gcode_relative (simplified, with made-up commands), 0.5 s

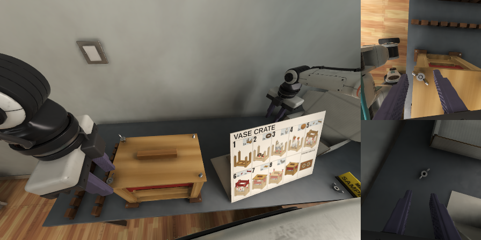R 504 -607 107, 3 -19 -98, -98 -20 1, 34. L 292 143 252, 0 0 -100, 100 8 0, 49. Base. Head -12 46. Camera 149 -17 579, 68 -15 -72, -21 -98 0

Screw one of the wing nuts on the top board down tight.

T1 G91 G1 X5.9 Y-51.8 Z-54.8 A-2.1 B-1.0 C-7.2 S33.8
T2 G91 G1 X-6.0 Y24.5 Z0.0 A0.0 B0.1 C42.0 S48.6
